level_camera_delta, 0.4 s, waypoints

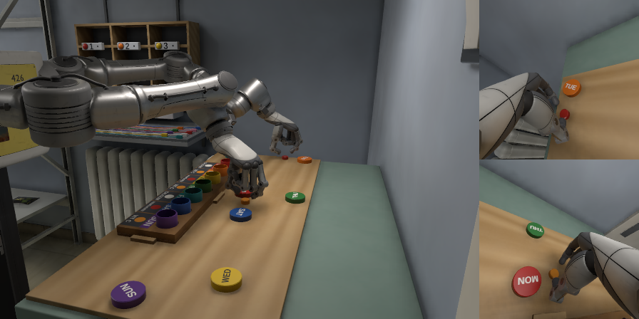R 14 317 782, 0 100 -1, 76 -1 -64, 18, tips 16 27 122, 17 75 124, 7 47 80, -11 43 71. L 155 316 1163, 1 100 0, -96 1 -27, 17, tips 16 -27 122, 17 -75 124, 7 -47 80, -11 -44 71. Base. Camera 1208, 0 28 96, 100 0 0

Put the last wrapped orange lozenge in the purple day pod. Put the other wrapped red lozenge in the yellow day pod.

R500517500500500500493t501506500i501494500m500500500r500500500 L501516499500500500494t501495500i501505500m500500499r500500500 B500500500
